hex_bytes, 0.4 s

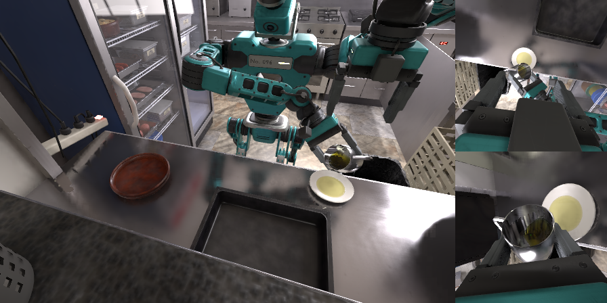R 312 429 438, 59 62 -52, -68 73 10, 75. L 251 229 365, 0 100 0, -96 0 29, 94. Camera 1397, -2 67 74, 100 3 0

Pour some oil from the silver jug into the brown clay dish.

9B78CB5C6638A7F722677800800800800800800000
